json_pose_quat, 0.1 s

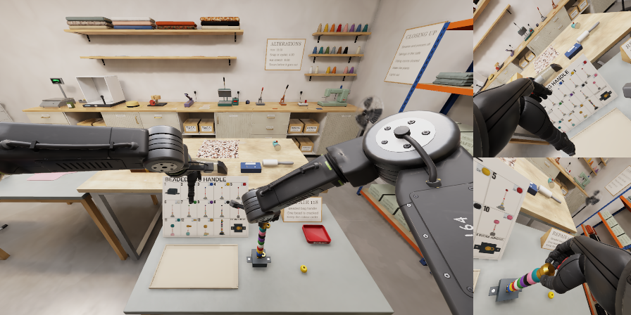R 509 -105 252, 0 0 -100, 81 -59 0, 18, tips 14 24 104, 20 56 105, 5 55 105, -8 34 52, -18 33 48. L 502 114 424, 0 0 -100, -100 0 0, 81, tips 13 10 103, 18 -89 104, 3 -90 105, -11 -90 102, -24 -88 86. Base. Camera 145 0 736, 86 -2 -51, -2 -100 0
{"right": {"position": [0.509, -0.105, 0.252], "rotation": [0.000, -0.891, -0.455, 0.002], "gripper": 0.018, "thumb": [0.014, 0.024, 0.104], "index": [0.020, 0.056, 0.105], "middle": [0.005, 0.055, 0.105], "ring": [-0.008, 0.034, 0.052], "little": [-0.018, 0.033, 0.048]}, "left": {"position": [0.502, 0.114, 0.424], "rotation": [0.001, 0.707, -0.707, 0.000], "gripper": 0.081, "thumb": [0.013, 0.010, 0.103], "index": [0.018, -0.089, 0.104], "middle": [0.003, -0.090, 0.105], "ring": [-0.011, -0.090, 0.102], "little": [-0.024, -0.088, 0.086]}, "base": [0.000, 0.000, 0.000]}

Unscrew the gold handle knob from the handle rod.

{"right": {"position": [0.507, -0.105, 0.253], "rotation": [0.003, -0.710, -0.705, 0.001], "gripper": 0.004, "thumb": [0.013, 0.037, 0.100], "index": [0.019, 0.049, 0.104], "middle": [0.005, 0.048, 0.103], "ring": [-0.008, 0.034, 0.050], "little": [-0.017, 0.033, 0.046]}, "left": {"position": [0.502, 0.113, 0.424], "rotation": [0.001, 0.708, -0.706, -0.001]}}
